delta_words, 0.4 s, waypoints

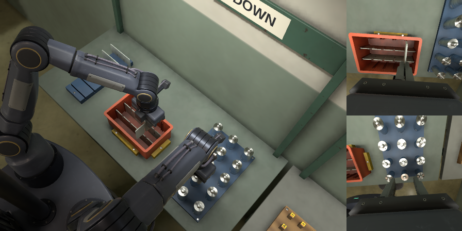R 88 957 330, 0 100 0, 72 0 -69, 50. L -58 990 524, 0 100 0, 71 0 -71, 2. Base. Camera 1138, 2 87 49, 100 -3 0

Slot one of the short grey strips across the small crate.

R right 0 L right 1 down 47 near 1 ccw 1 close 2 B500500500
